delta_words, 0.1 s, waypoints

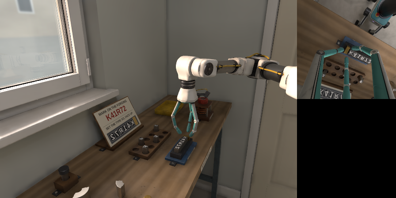R 153 426 790, 0 100 0, -54 0 -84, 35, tips 0 -17 202, 24 14 202, -24 14 202. Base. Camera 499, -1 32 95, 100 4 0

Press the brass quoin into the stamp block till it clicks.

R right 0 tipaway 0 close 3t500585479i474492510m522486510 B500499500
